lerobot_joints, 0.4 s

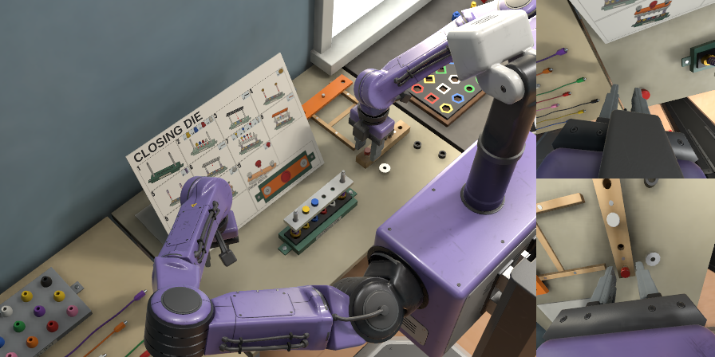R joints 104 49 49 113 -74 -69 -10, 439 -213 45, 0 0 -100, -100 0 0, 36. L joints 126 59 39 120 -61 -78 44, 429 263 132, 0 0 -100, -50 -87 0, 26. Torso joints 700. Base. Camera -234 704 1496, 43 -39 -81, -69 -72 -2
{"right_j1.pos": 104.5, "right_j2.pos": 48.6, "right_j3.pos": 49.0, "right_j4.pos": 112.8, "right_j5.pos": -73.6, "right_j6.pos": -69.0, "right_j7.pos": -9.6, "right_grip.pos": 39, "left_j1.pos": 126.5, "left_j2.pos": 59.2, "left_j3.pos": 39.3, "left_j4.pos": 120.4, "left_j5.pos": -61.0, "left_j6.pos": -77.6, "left_j7.pos": 43.6, "left_grip.pos": 28, "t1.pos": 700.0, "forward.pos": 0.0, "left.pos": 0.0, "turn_left.pos": 0.0}

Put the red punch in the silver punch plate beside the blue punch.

{"right_j1.pos": 104.4, "right_j2.pos": 48.6, "right_j3.pos": 49.0, "right_j4.pos": 112.7, "right_j5.pos": -73.6, "right_j6.pos": -68.9, "right_j7.pos": -9.7, "right_grip.pos": 0, "left_j1.pos": 126.5, "left_j2.pos": 59.2, "left_j3.pos": 39.3, "left_j4.pos": 120.4, "left_j5.pos": -61.0, "left_j6.pos": -77.6, "left_j7.pos": 43.6, "left_grip.pos": 28, "t1.pos": 699.9, "forward.pos": -0.1, "left.pos": 0.0, "turn_left.pos": 0.0}
